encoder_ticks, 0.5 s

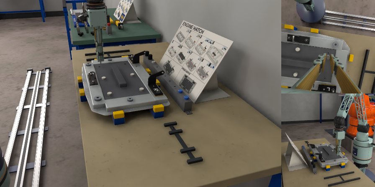R joints -34 30 112 0 39 33, 604 380 115, 0 0 -100, 0 100 0, 18. Torso joints 22. Camera 468 -841 558, 24 84 -48, 96 -28 0
1666,2384,3321,2048,2486,2426,18,22

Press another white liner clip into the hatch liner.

1665,2383,3331,2052,2476,2426,8,22
